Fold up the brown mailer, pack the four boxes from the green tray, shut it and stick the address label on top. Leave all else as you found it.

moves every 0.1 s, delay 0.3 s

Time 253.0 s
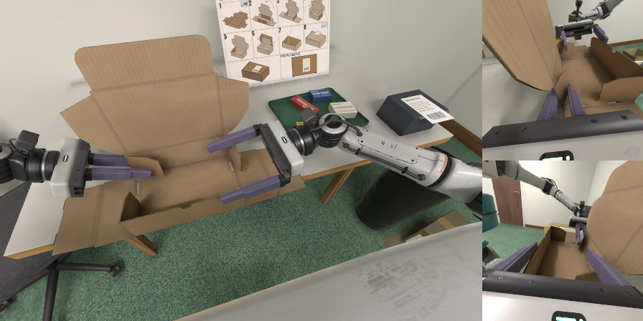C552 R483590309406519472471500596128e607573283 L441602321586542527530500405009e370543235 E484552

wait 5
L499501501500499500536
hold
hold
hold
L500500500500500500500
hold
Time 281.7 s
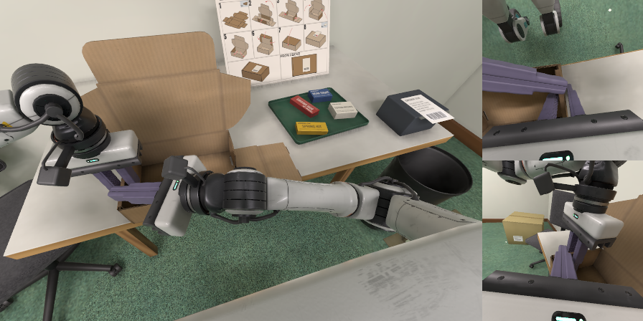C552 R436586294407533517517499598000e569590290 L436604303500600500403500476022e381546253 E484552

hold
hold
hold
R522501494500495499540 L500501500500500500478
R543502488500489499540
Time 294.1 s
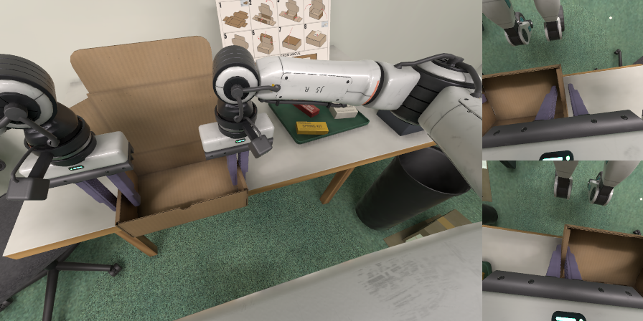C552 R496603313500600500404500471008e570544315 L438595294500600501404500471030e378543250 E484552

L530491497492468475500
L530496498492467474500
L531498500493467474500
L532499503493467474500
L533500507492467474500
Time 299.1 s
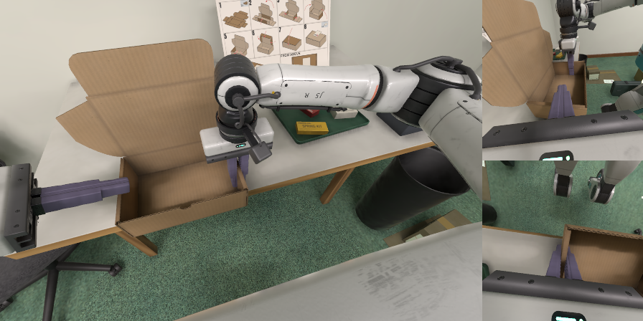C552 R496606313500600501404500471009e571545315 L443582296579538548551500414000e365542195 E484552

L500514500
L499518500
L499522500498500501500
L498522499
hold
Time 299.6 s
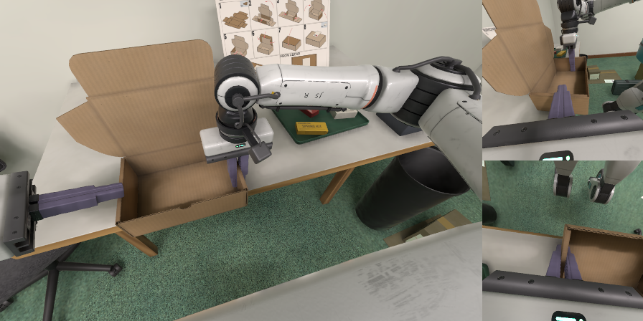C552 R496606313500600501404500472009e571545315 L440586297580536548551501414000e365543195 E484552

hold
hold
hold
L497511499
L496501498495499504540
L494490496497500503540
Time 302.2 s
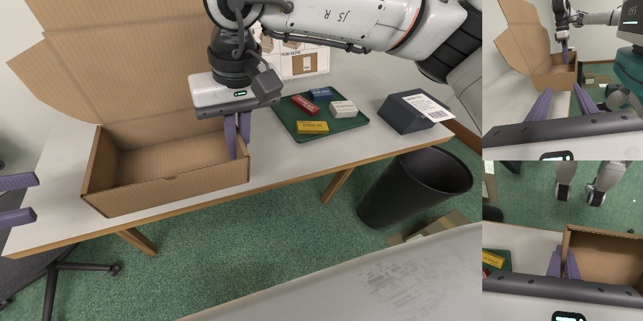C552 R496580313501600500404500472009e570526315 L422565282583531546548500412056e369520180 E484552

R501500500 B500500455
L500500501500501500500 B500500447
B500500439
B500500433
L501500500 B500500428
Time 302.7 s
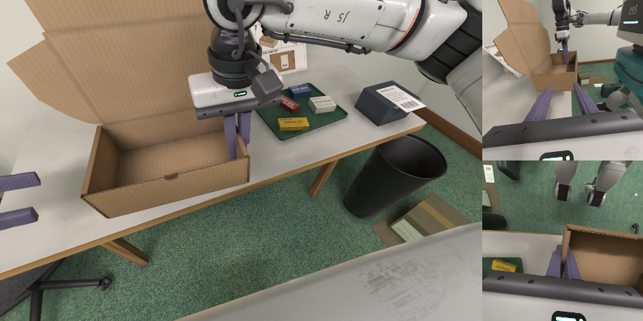C552 R496580313501600500404501472009e570526315 L423565282583531546548500412056e369521180 E484552

B500500424
B500500422
B500500421
B500500422
B500500425
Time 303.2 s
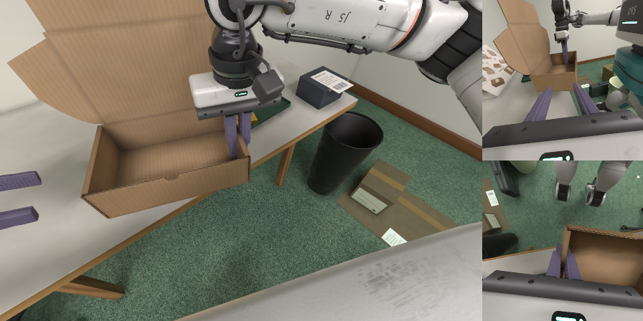C552 R496580313501600500404500472009e570526315 L423565282584531545547500412056e369521180 E484552

B500500429
B500500433
B500500439
B500500447
B500500456
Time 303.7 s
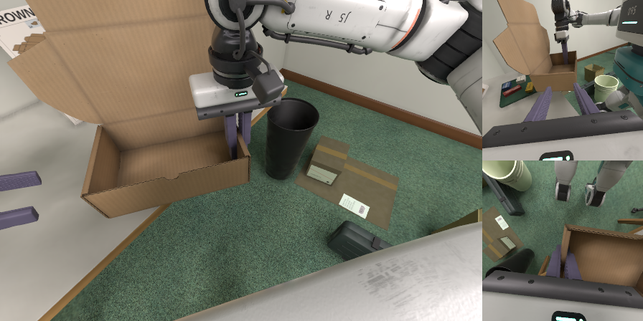C552 R496580313500600500404500472009e570526315 L423565282584531545547500412056e369521180 E484552

L499500499 B500500465
B500500474
B500500485
R499500500 B502500495
B510500500
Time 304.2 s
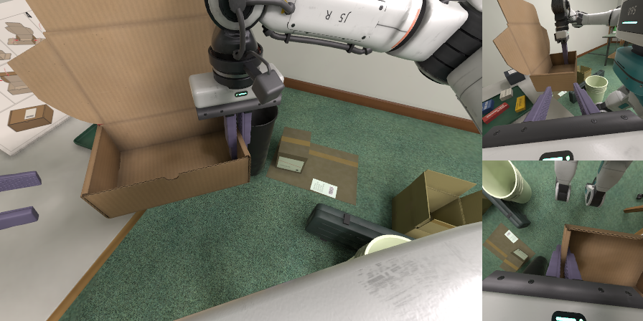C552 R496580313500600500404500472009e570526315 L423565282584531545547500412056e369521180 E484552

R499500500 L499501500 B523500501
L499501501500499500500 B537500500
B548500500
B556500500
B559500501
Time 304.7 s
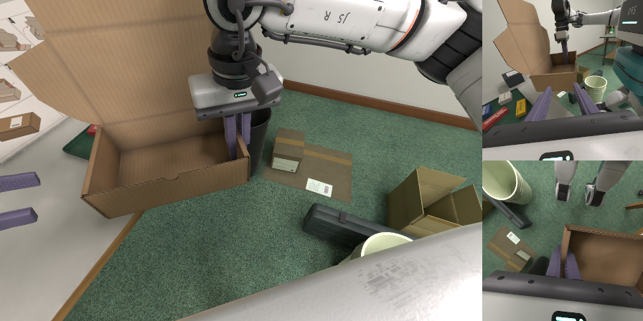C552 R496580313501600500404501472009e570526316 L422565282584531545548500412056e369521181 E484552

B558500501
B553500500
B545500500
B534500500
B520500500
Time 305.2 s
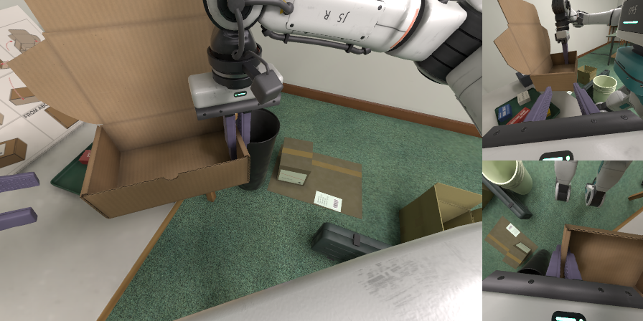C552 R496580313501600500404500472009e570526315 L422565282583531546548500412056e369520179 E484552

B507500501
B500500507
B498500516
B499500526
R499499500 B500500536
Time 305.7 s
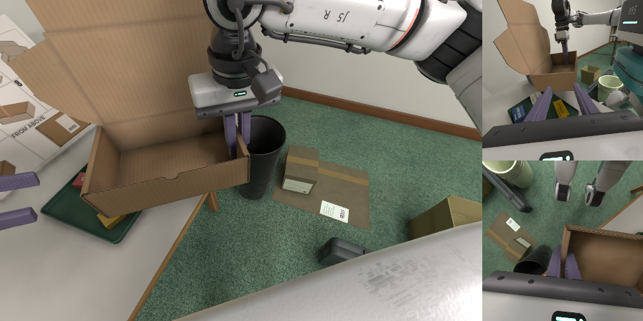C552 R496580313501600499404500472009e570526315 L422565282583531546548500412056e369521179 E484552

R499499500 B501500545
B501500553
R499500500 L499500499 B500500560
B500500567
B500500572
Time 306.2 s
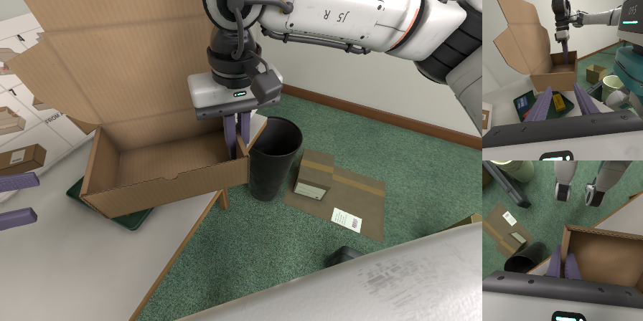C552 R496580313501600500404500472009e567526317 L422565282583531546548500412056e370520177 E484552

B500500575
B500500578
B500500579
B500500579
B500500578
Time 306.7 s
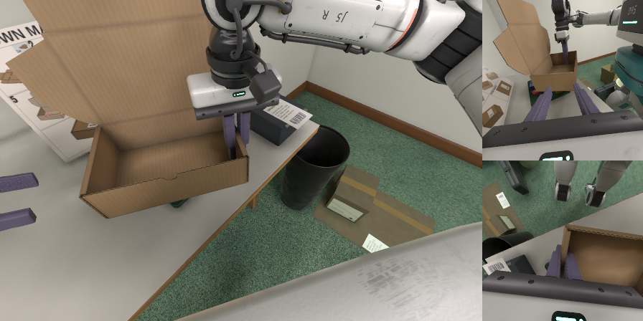C552 R496580313501600500404501472009e569526315 L422565282583531546548500412056e369520179 E484552

B500500575
B500500571
B500500566
B500500560
B500500553
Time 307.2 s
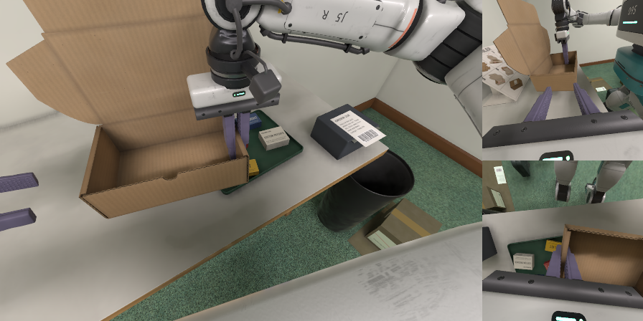C552 R496580313501600500404501472009e569526315 L422565282583531546548500413056e369520179 E484552

B500500545
L501500501 B500500535
B500500526
B500500516
R501500500500500501500
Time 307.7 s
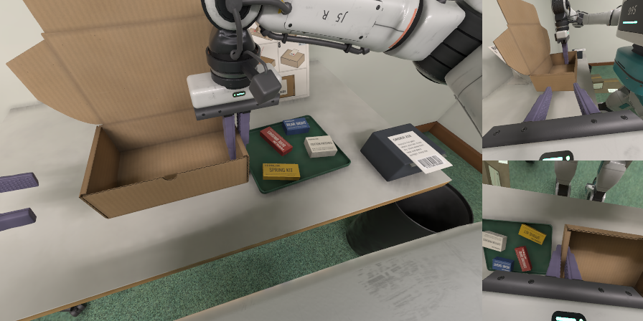C552 R496580313501600500404501472009e568526316 L422565282583531546548500413056e370520178 E484552

hold
hold
hold
L500500500
hold
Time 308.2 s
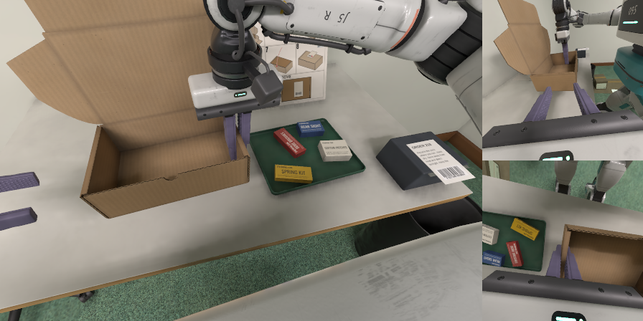C552 R496580313500600500404500472009e570526315 L422565282583531546548500412056e369521180 E484552

hold
R500515502500501500500 L495499514501503499500
R500530503500503500500 L490498529501506497500
R499536505500503501500 L487498535501507496500
R500534505500503501500 L487497534501507496500
R501532503500503501500 L488496533501507497500
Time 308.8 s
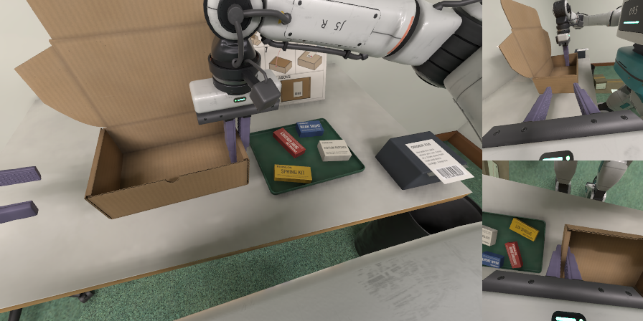C552 R496585314501600500404501473009e570528316 L421565286585530544545500411056e368524182 E484552

R500530503 L489497534502507497500
R500523502500501500500 L489497534502507497500
R500515501500501500521 L488497534501506497500
R499507500 L488498534501506497500
R501502499 L489498532501506497500
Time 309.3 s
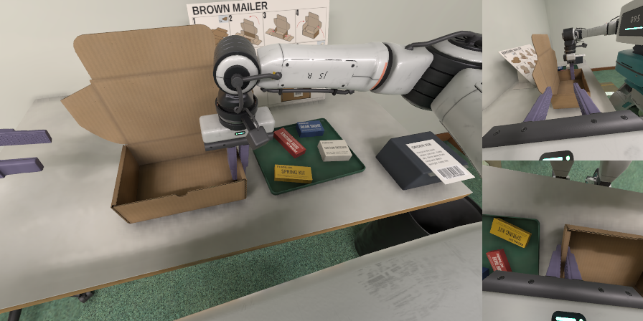C552 R496603315500600499403500477009e571537315 L414563305592523531532500405056e365550207 E484552

R501487497 L494499521501504498500
R501467496
R501457494
R503458494500500499540
R509462495500502499540
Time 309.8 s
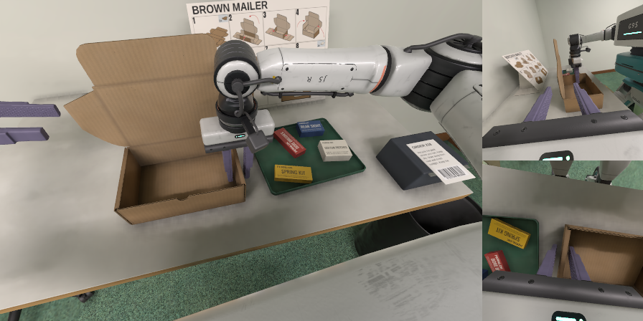C552 R496601315500600500402500478030e571538315 L409562319596517521522499402056e373556235 E484552

R517467497500506499525
R527480503501513499500
R535492510502520498500
R539498514503524497500e530495490
R539499515503525497500e528496489
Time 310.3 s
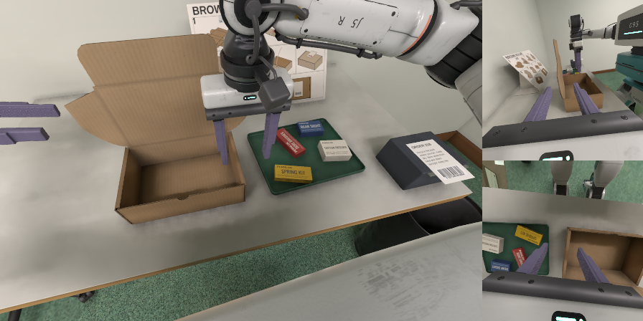C552 R502580313501600501401501485076e574527315 L409562319596518522522500403056e373556235 E484552

R537501515503525497500e526499489
R535502515503524497500e523499489
R533503513504524497500
R532505512504525497500
R530506512503525497500
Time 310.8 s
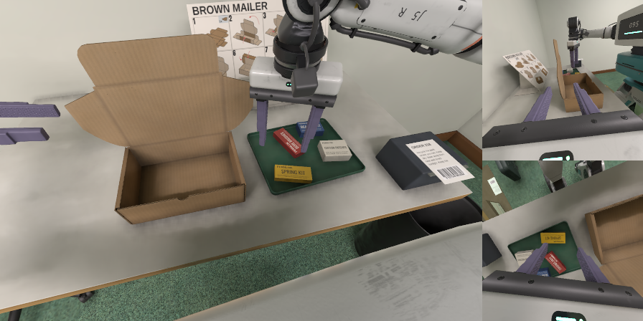C552 R522579321507600505405505530076e590526309 L409562319596518522522500403056e373556235 E484552

R528508512503524497500
R527508512504524497500
R526509511503525497500
R525510511503525497500
R524510511504524497500
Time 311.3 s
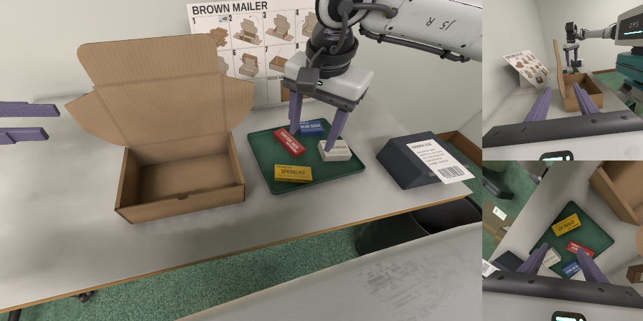C552 R539582327514599506429506570076e600527303 L409562319596518522522500403056e373556235 E484552

R524510510504524497500
R524510510503525497500
R524510511503524497500
R523510510504522497500
R514506506503514499500e503499497
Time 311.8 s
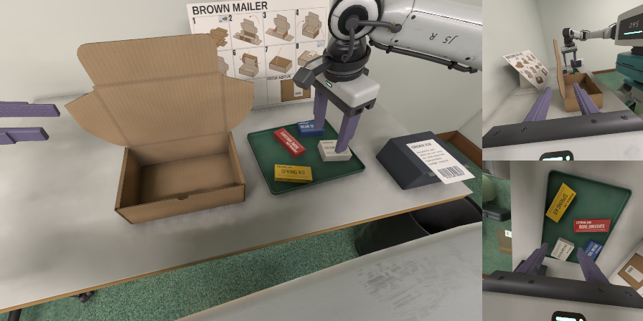C552 R553588333522597504470503595076e605529300 L409562319596518522522500403056e373556235 E484552

R504502502501505500500
hold
hold
R501515500
R503529501500499500500
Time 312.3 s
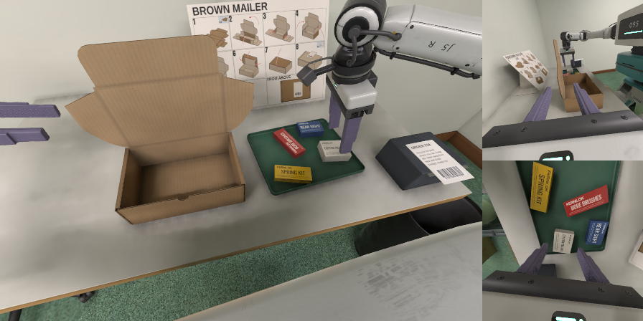C552 R560592336525597501497500600076e608531298 L409562319596518522522500403056e373556235 E484552

R504531501
R503524500500500500497
R502513500
hold
hold
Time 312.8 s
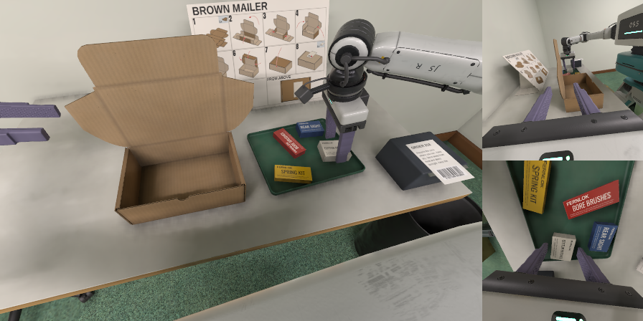C552 R561602337526597501496500600076e608534297 L409562319596518522522500403056e373556235 E484552

R499500500500500500497
hold
R500500500500499500497
hold
R500500500500500500497
